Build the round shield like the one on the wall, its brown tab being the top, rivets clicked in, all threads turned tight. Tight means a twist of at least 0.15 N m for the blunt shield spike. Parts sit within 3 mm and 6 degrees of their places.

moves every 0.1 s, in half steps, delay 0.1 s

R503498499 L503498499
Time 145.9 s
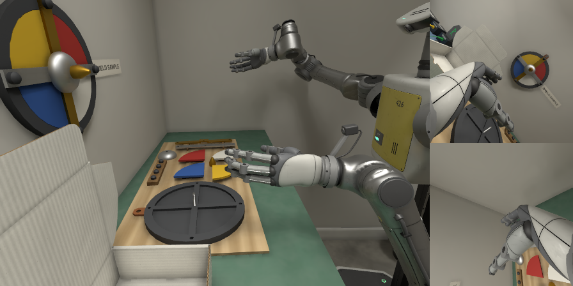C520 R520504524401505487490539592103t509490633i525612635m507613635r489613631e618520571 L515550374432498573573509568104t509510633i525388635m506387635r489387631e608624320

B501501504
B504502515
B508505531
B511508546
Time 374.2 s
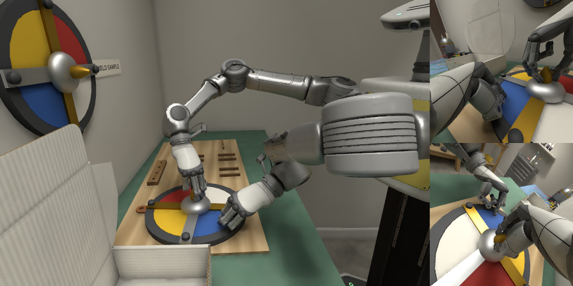C520 R480594404500600500533500405019t516532634i526565634m508570635r489547560e517518491 L498603383442580515560530574000t522452587i518447635m506453580r489457572e546526323

Rt498525491 Li501505498
Rt498525491 Li501506498
Rt498525491 L504502499i500504499
R501496498499506502500t498525491 Li500501500
R501496498499516502500t498525491 Li500503499
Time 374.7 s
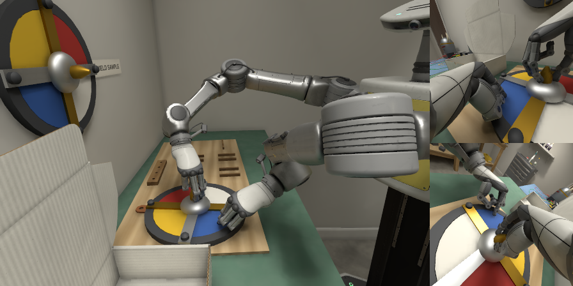C520 R479594404500600500532500405019t516532634i526565634m508570635r489547560e518518491 L498603383442580515560530574000t522452587i518447635m506453580r489457572e546526323

R501496498501528503500t498525491e506482506 Li500503499
R501496498502538501500t498525491m498483493
R501498498499540502500t498525491 Li500504499
R501498498499534502500t498525491
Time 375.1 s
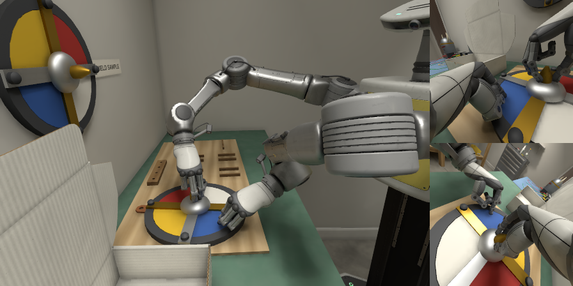C520 R479594404501600500516500401019t516532634i527565634m508571636r489547560e519515493 L498603383442580515560530574000t522452587i518448635m506453580r489457572e546526323

R501496498499522502500t498525491
Rt498526491m500480492
Rt498526491 Li500504499
Rt498526491
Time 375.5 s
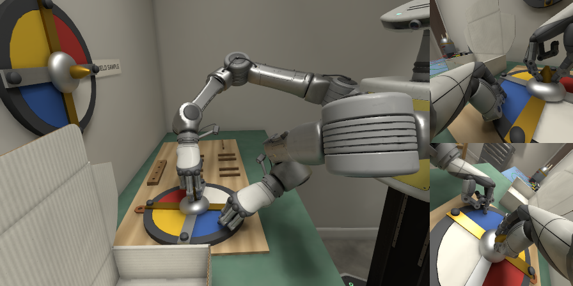C520 R479594404500600499499499400017t516533633i526563634m507571636r489547560e521512495 L498603383442580515560530574000t522452587i519448634m506453580r489457572e546526323

Rt498524491i498494498m498481492
Rt499512497i499497499m499490497 Li500502499
Rt500499500i500500499m501500500
Ri500501500m501500500
Ri500501500m500501500 Li500502499
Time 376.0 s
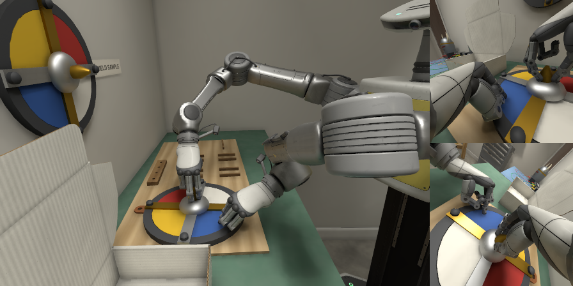C520 R479594404500600499499499400019t516532634i526563634m507572636r489547560e521512495 L498604383442580515560530574000t522453587i519450634m506453580r489457572e546526323

Rt500500499i500501500
Rt500499500i500501500m500501500
Rt499495500i500507500m500505499r500499501
Rt499491500i500514501m500508499r500498505
R503500499502500501500i499516501m500506499r500499506
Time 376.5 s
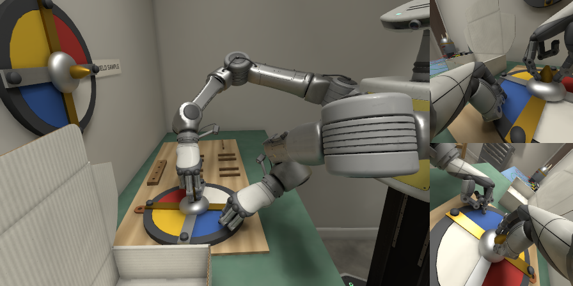C520 R479594404500600499499499400028t515528634i527569634m507576636r489546561e521512495 L498604383442580515560530574000t522453587i519451633m506453580r489457572e546526323

Rt499496500i499508501m500502500r500499506
Rr500499505
Ri500498500r500498504
R502498501500484500500i500499500r500499503 Li500499500
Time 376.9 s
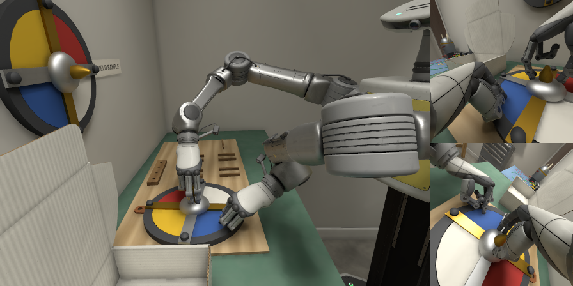C520 R479594404500600500499500400041t514522634i526580635m507580636r489544569e521512495 L498604383442580515560530574000t522453587i519452633m506453580r489457572e546526323

R500498500500460500500
R496500499500430500500
R496500499500402500500 Li499498501
R497500497500386500500
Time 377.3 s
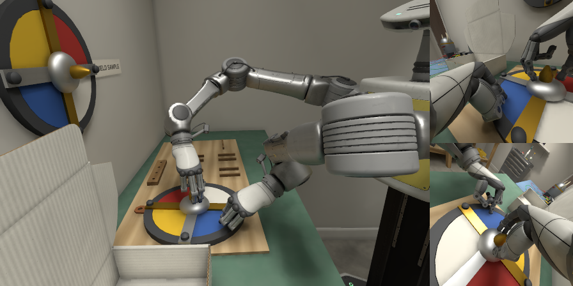C520 R479594404500600500534500406041t514522634i526579635m507580636r489543571e518517492 L498604383442580515560530574000t522453587i519452633m506453580r489457572e546526323

R497498497502380501500e462536372 Li499496501
R499498496503378499500 Li499495501
R502496494503378499500 Li499495501
R504498495504394499500 Li499494502
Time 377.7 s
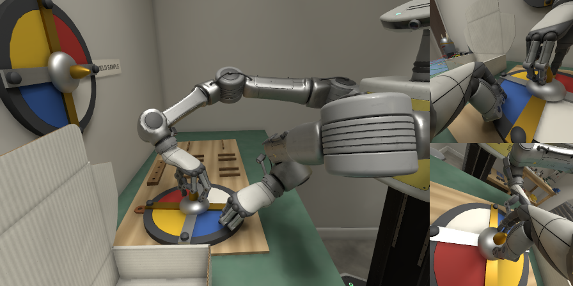C520 R478594404500600499593499464041t514522634i526579635m507580636r489543571e511524471 L498604383442580515560530574000t522453587i519451634m506453580r489457572e546526323

R503496497504418501500t500499500m499499499
R503496499504448501500t500503500i500497500m499495499 Li498494502
Rt501506500i500493500m500492500 Li499494501
R502500501502494501500t501509500i500490500m500490500
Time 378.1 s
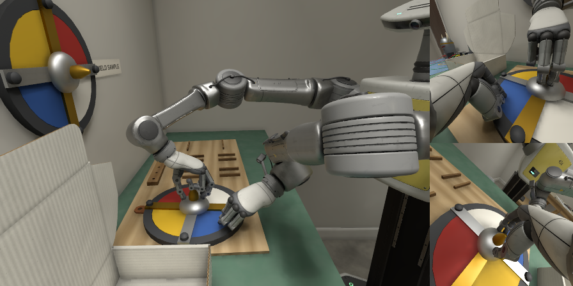C520 R478594403500600499599500515038t514523634i526578635m506577635r489543571e511526454 L499603383442580515561530574000t522453587i518448635m506453580r489457572e546526324

Rt502510500i500489500m500490500 Li499497500
Rt501509501i500495500m500495500
Rt500499500i499500500m500500499
Rt501510497i499495498m500495498r500500499 Li499499501
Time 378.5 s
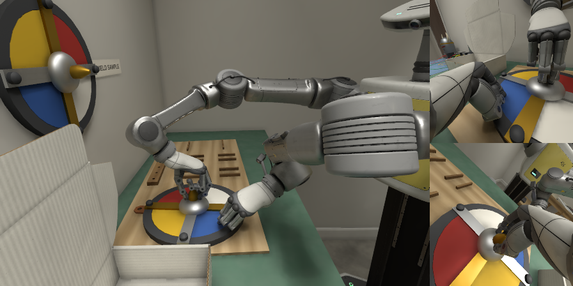C520 R478594403500600500599500515023t515530635i526569636m507569636r489543571e511526453 L498603383442580515560530574000t522452587i518445635m506453580r489457572e546526323

Rt502520492i498489496m499490495r500500497 Li499500501
Rt502526490i498487495m499487494
Rt502525491m500488495r500500497
Rt502526491i498486496m500487495r500500497 Li500501500
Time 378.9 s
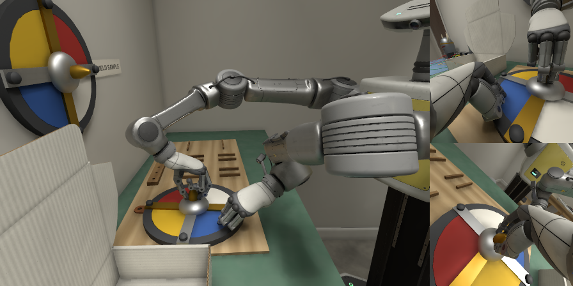C520 R478594403500600500599500515020t516532633i526569635m506568634r489543568e511526453 L498603383442580515560530574000t522452587i518446635m506453580r489457572e546526323

Rt502526491r500500497
Rt502526491r500501497 Li500501500
Rt502526490r500501497 Li500502499
Rt502526490r500501497
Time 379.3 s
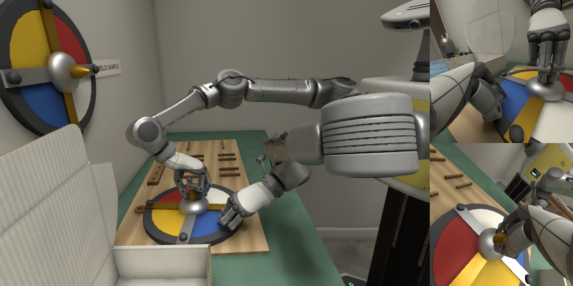C520 R478594403500600500599500515020t515531634i526568635m507568635r489544564e511526453 L498603383442580515560530574000t522452587i518447635m506453580r489457572e546526324

R503498499500506500500t502526490r500501497
R503498499500516500500t502526491
R503498499499528502500t502526491r500501498
R504498501499538502500t502526491r500501499
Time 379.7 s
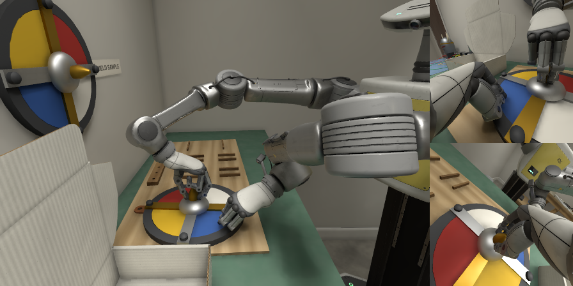C520 R478594403500600500600500508020t516532633i526568635m507568635r489545561e511526454 L498604383442580515560530574000t522453587i519449634m506453580r489457572e546526323

R504498501500538500500t502526491
R502498501500532500500t502526490r500501500
R503498499500522500500t502526490
Rt502526490
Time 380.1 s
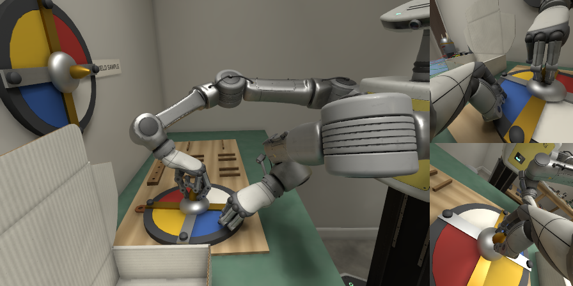C520 R478594403500600500599500485020t515531634i527568635m507568635r489547560e510526460 L498604383442580515560530574000t522453587i519450634m506453580r489457572e546526323

Rt502527490
Rt502526491m499487495
Rt502526491
Rt502526491 Li499498501
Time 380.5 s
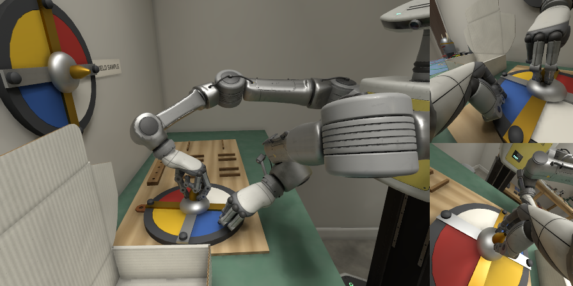C520 R478594403500600500599500484020t516532634i527568635m507568635r489547560e510526461 L498604383442580515560530574000t522453587i519449634m506453580r489457572e546526323

Rt502526491
Rt502526491 Li499496501
Rt502526491i496486495 Li499498500
Rt502526491
Rt502526491 Li499497501
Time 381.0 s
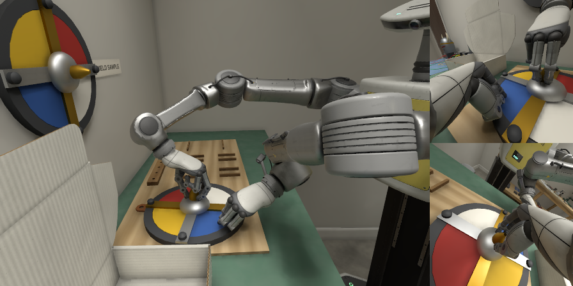C520 R478594403500600500599500484020t515532634i527568635m507568635r489547560e510526461 L498604383442580515560530574000t522453587i518448635m506453580r489457572e546526324

Rt502526491
Rt502526491 Li499498500
Rt502526491 Li500500499
Rt502526490 Li500500499
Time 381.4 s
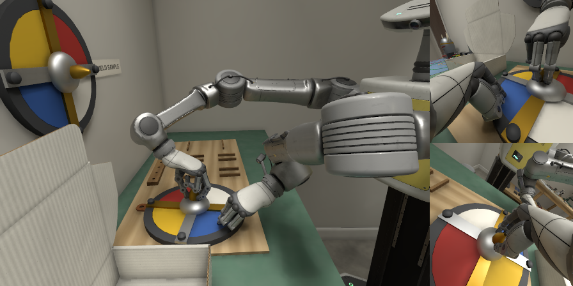C520 R478594403500600500599500484020t515532634i526568635m507568635r489547560e510526461 L498603383442580515560530574000t522453587i518445635m506453580r489457572e546526324

Rt502526491 Li500502499
R502498501499504502500t502526491 Li500503499
R502498501499510502500t502526491m500488495 Li500504499
R500498500500516500500t502526491e501496503
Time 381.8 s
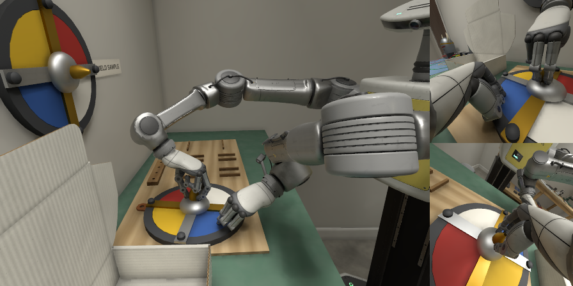C520 R478594403500600500598500483020t515532634i526568635m507568635r489547560e510526461 L498603383442580515560530574000t522452587i518444635m506453580r489457572e546526323

R501498498500526500500t502526491 Li500505499
R503498499500534500500t502526491
R503498499500532500500t502527491
R501498498499526502500t502526490
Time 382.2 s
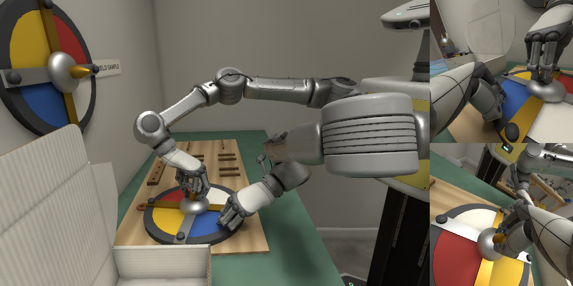C520 R478594404500600500594500466020t515532634i526567635m508569635r489547560e511525465 L498603383442580515560530574000t522452587i518444636m506453580r489457572e546526323

R501498496499516502500t502526490m499486494
Rt502526491 Li501506498
Rt502526491m498485494
Rt502526491i498488496 Li501506498
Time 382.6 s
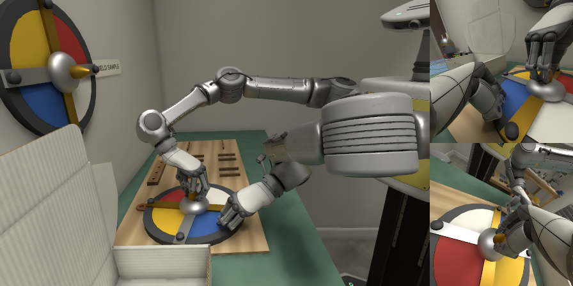C520 R478594403500600500591500458020t516532634i526567635m508570635r489547560e511524468 L498603383442580515560530574000t522452587i518444636m506453580r489457572e546526323

Rt501521493i498490497m499488496 Li501507498
Rt500508498i499496499m501495499
Rt500499500i499500500m501500500 Li501507498
Ri500501500m501500500 Li501509497
Rm500501500 Li501508497
